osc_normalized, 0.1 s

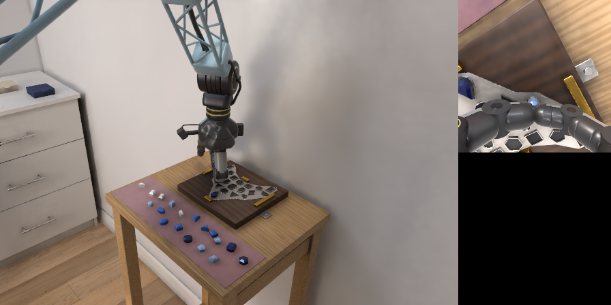R 814 125 914, 1 0 -100, 66 75 0, 0, tips 0 -12 156, 30 121 160, 0 8 158, -30 121 160. Camera 155 -405 1449, 70 53 -48, 61 -79 3

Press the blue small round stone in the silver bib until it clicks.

[-0.001, -0.006, -0.017, 0.000, 0.000, 0.000, 1.00, 0.000, 0.000, 0.000, 0.000, -0.008, 0.004, 0.000, 0.000, 0.000, 0.000, -0.012, 0.010]
